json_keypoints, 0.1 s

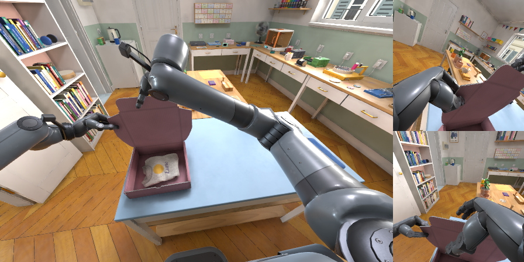R 577 116 350, 3 58 -82, 100 -5 0, 73, tips 17 2 124, 28 91 124, 6 91 125, -17 91 121. L 600 261 220, 2 -91 -41, -100 -2 0, 0, tips 17 -37 123, 24 -52 125, 6 -53 124, -13 -52 122. Base. Head -9 43. Camera 132 -12 579, 72 -11 -68, -15 -99 0
{"right": {"points": [573.7, 46.5, 447.5, 531.1, 118.3, 349.7, 623.6, 113.5, 349.6], "thumb": [16.8, 2.0, 123.6], "index": [27.6, 91.1, 124.5], "middle": [5.6, 91.2, 124.6], "ring": [-16.5, 91.1, 121.2]}, "left": {"points": [598.0, 370.7, 269.2, 590.2, 261.1, 220.0, 610.2, 261.6, 219.9], "thumb": [16.9, -37.1, 123.3], "index": [23.9, -51.8, 124.9], "middle": [5.6, -52.6, 124.3], "ring": [-13.0, -52.2, 121.6]}, "base": [0.0, 0.0, 0.000], "head": [-0.150, 0.750]}

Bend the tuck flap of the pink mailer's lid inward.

{"right": {"points": [572.8, 46.2, 446.4, 530.2, 118.0, 348.6, 622.6, 113.2, 348.6], "thumb": [16.9, 2.2, 123.5], "index": [27.4, 91.1, 124.2], "middle": [5.6, 90.4, 124.8], "ring": [-16.7, 91.3, 121.2]}, "left": {"points": [598.0, 370.8, 269.1, 590.1, 261.1, 220.0, 610.1, 261.5, 219.9], "thumb": [18.8, -50.6, 118.7], "index": [22.9, -45.0, 122.3], "middle": [5.6, -50.3, 123.3], "ring": [-13.0, -49.3, 120.7]}, "head": [-0.152, 0.750]}
